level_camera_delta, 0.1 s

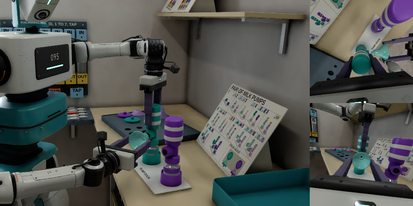R -46 406 1047, 42 0 91, 91 -1 -42, 69. L 3 356 1150, 0 100 0, -42 0 -91, 60. Base. Camera 529, 1 25 97, 100 -3 0

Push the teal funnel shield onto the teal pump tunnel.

R506501512500500500491 L500512500500500500487
